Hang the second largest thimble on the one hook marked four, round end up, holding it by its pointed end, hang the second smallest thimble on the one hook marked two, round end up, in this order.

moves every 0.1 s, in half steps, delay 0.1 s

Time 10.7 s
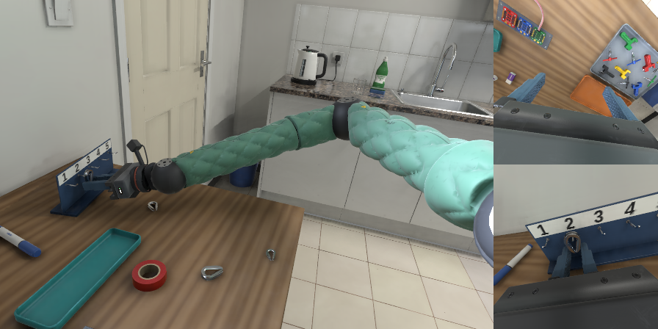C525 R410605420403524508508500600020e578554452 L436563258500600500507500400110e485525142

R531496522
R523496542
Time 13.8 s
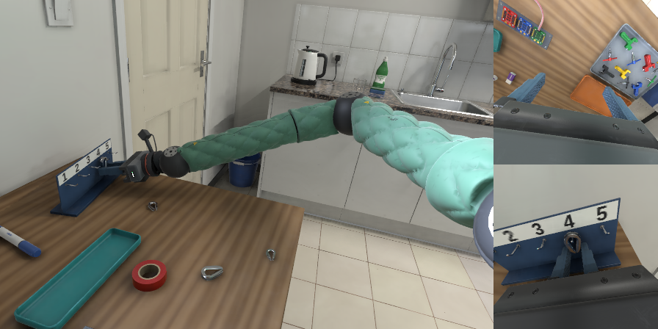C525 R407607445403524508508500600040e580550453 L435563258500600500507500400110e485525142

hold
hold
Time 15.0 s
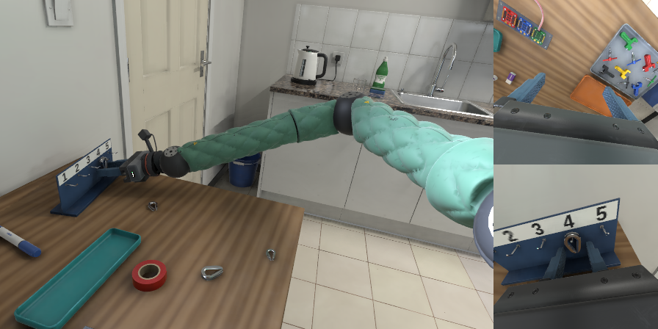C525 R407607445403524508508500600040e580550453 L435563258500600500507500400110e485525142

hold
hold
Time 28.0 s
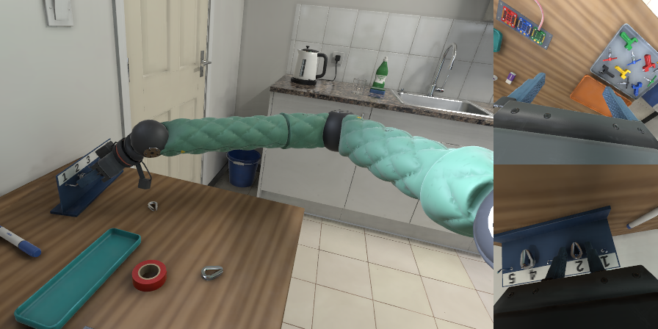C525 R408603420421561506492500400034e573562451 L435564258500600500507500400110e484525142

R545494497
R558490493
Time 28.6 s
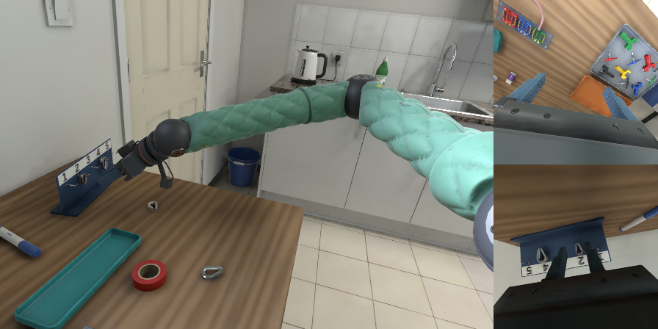C525 R423599419421561507491500400034e584535453 L436563258500600500507500400110e485525142

R526456498e513476498
R517474498
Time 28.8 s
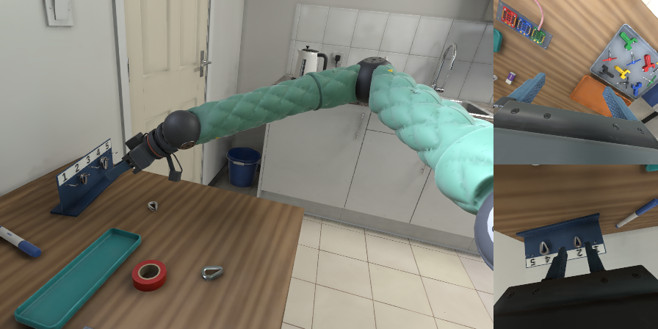C525 R427593418421561507492500400034e587525452 L436563257500600500507500400110e485525142

hold
hold
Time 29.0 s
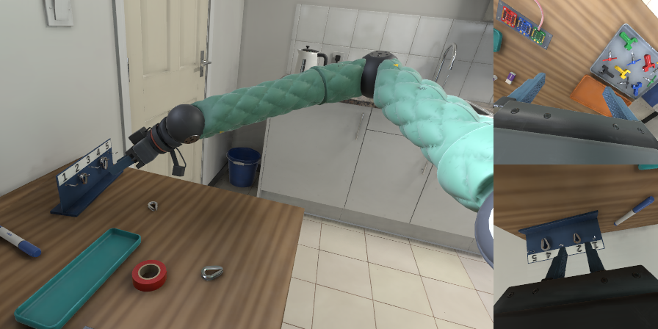C525 R428590418421561506492500400034e589523451 L435563258500600500507500400110e484525142

hold
R504494497
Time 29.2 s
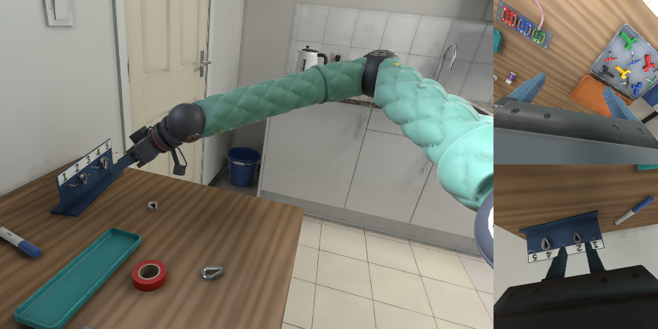C525 R429590418421561506492500400034e589523451 L435564258500600500507500400110e484525142

hold
hold
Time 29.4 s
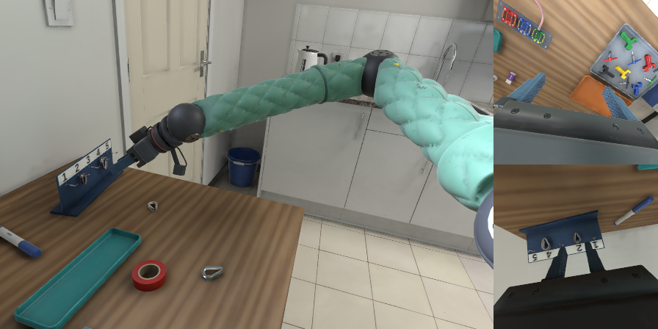C525 R429590418421561506492500400034e589522451 L435563258500600500507500400110e484525142

hold
R504494497
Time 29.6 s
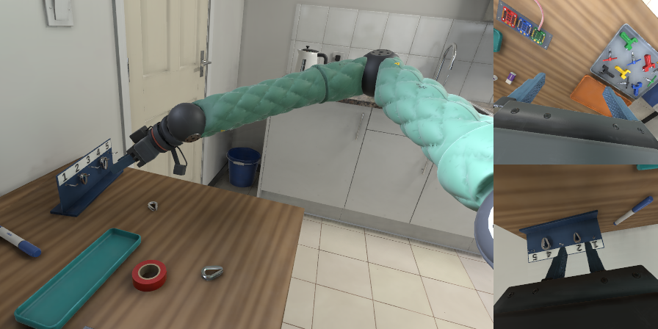C525 R429590418421561506492500400034e589522451 L436563258500600500507500400110e484525142

hold
hold
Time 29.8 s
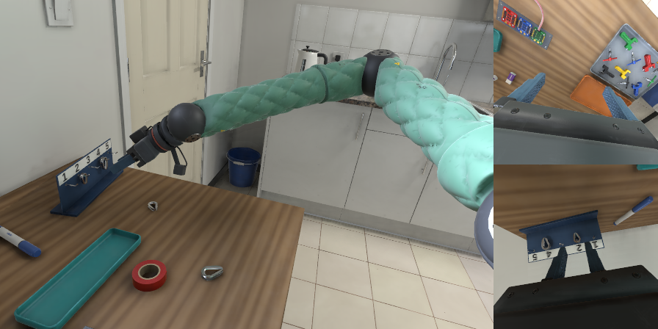C525 R429590418421561506492500400034e589522451 L435563258500600500507500400110e484525142

hold
hold
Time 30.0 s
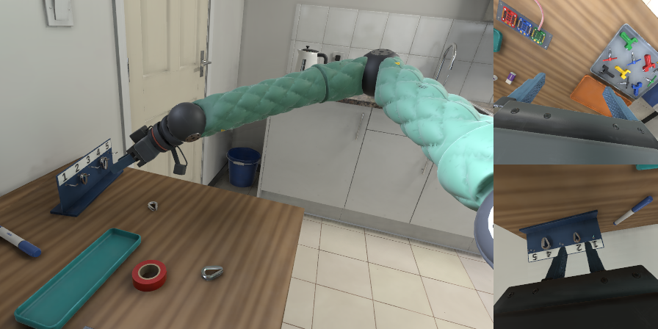C525 R429590418421561506492500400034e589522451 L436563258500600500507500400110e484525142

hold
hold
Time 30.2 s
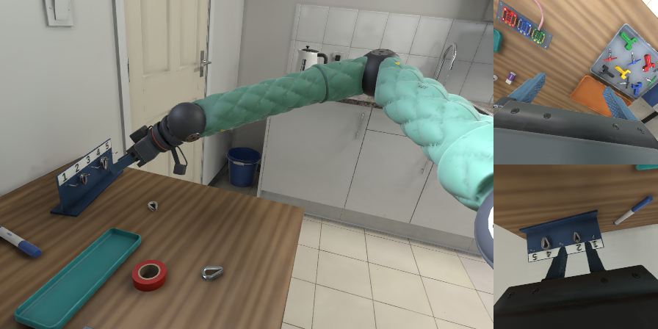C525 R429590418421561506492500400034e589522451 L436563258500600500507500400110e484525142

hold
hold
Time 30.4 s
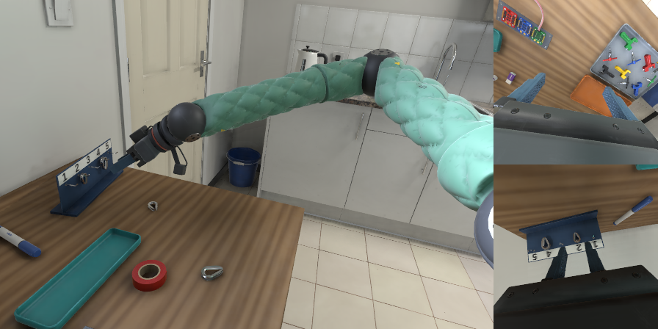C525 R429590418421561506492500400034e589522451 L435563258500600500507500400110e484525142

hold
hold
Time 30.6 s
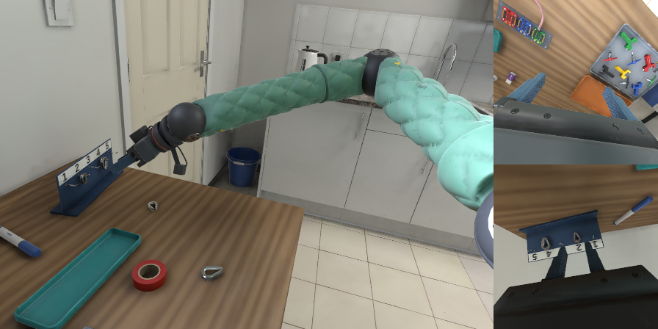C525 R429590418421561506492500400034e589522451 L435563258500600500507500400110e484525142

hold
hold
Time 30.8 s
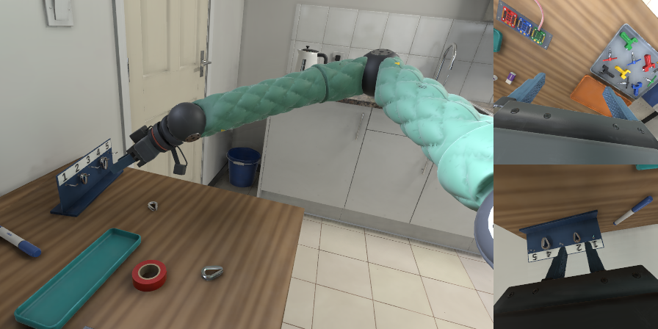C525 R429590418421561506492500400034e589522451 L435563258500600500507500400110e484525142

hold
hold
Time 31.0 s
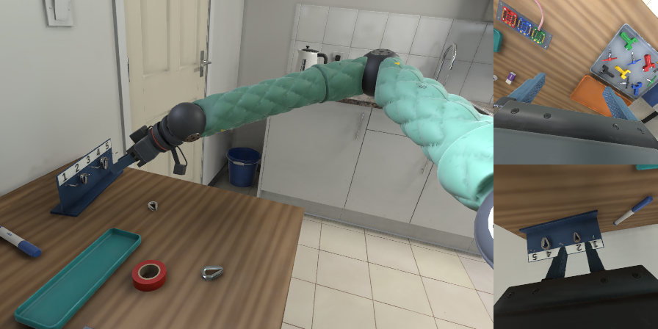C525 R429590418421561506492500400034e589522451 L435563258500600500507500400110e484525142

hold
hold
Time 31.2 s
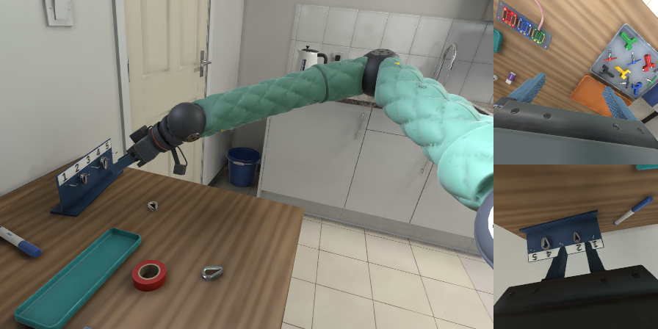C525 R429590418421561506492500400034e589522451 L435563258500600500507500400110e484525142

hold
hold
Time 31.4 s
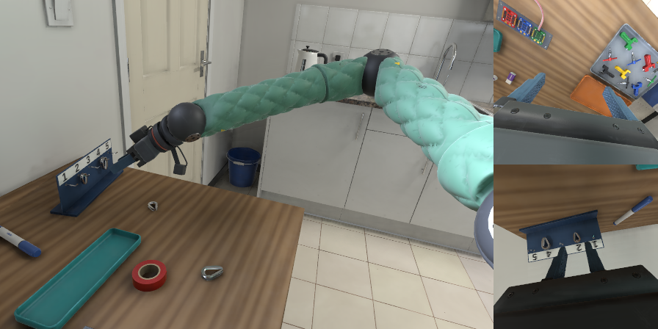C525 R429590418421561506492500400034e589522451 L435563258500600500507500400110e484525142

done
